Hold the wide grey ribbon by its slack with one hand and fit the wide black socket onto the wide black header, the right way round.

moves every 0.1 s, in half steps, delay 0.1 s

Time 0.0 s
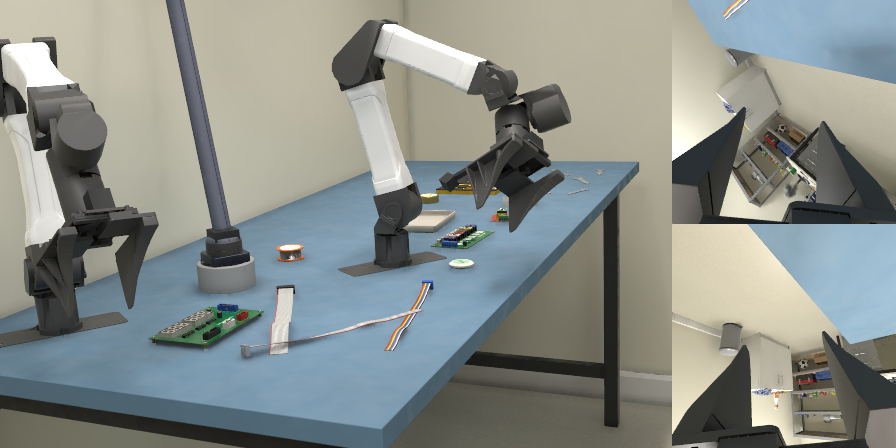C512 R424574523532579448577510563075 L559575613494563423574555539075

hold
R511500506503500499500
R525500513507502495493
R551498532517506494500
R579496552526510489489
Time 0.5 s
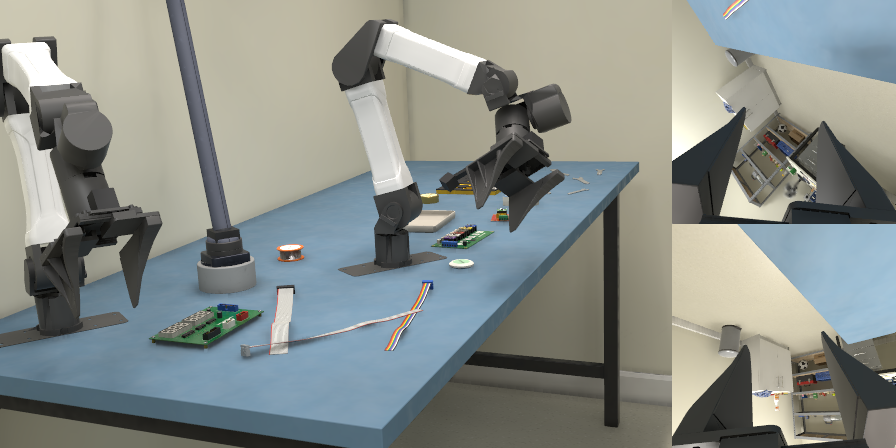C512 R426574525533580450578507563068 L559575613493563423574555539075

R604494577536512488500
R614496599542516491494
R615500618544518495500
R612502632544520499494
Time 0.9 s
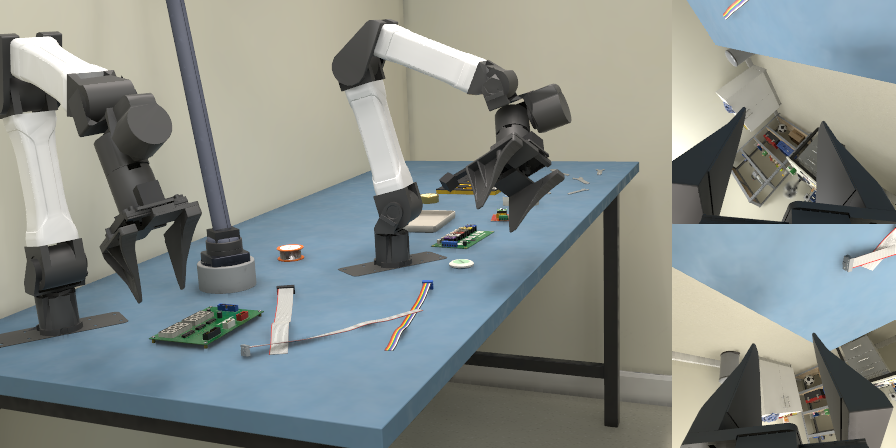C512 R446574541535588468583487554056 L559575613494563423574555539075

R602506638541522504500
R592510644538522510494
R582514650533524514500
R573518659529524518500
